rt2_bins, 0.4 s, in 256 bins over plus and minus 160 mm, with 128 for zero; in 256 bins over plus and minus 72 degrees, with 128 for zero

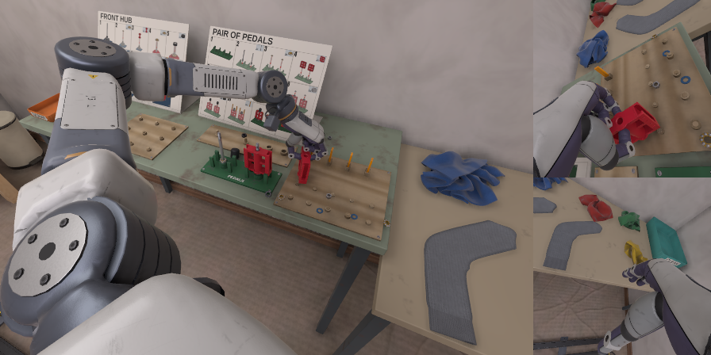R 426 -440 254, 0 0 -100, 100 0 0, 96, tips 15 -12 123, 21 106 124, 4 106 125, -13 107 122, -28 104 102. L 537 376 61, 0 0 -100, -67 75 0, 8, tips 18 -30 106, 18 -62 108, 7 -44 67, -10 -40 60, -21 -40 54. Base. Head 47 46. Camera 105 59 534, 47 51 -72, 74 -68 0

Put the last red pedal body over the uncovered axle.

0 128 128 128 128 128 128 0 128 128 128 128 128 128 128 128 128 128 128 128 128 128 128 111 150 171 128 128 146 255 128 128 128 128 128 128 128 128 126 128 128 127 128 128 127 128 128 128 128 128
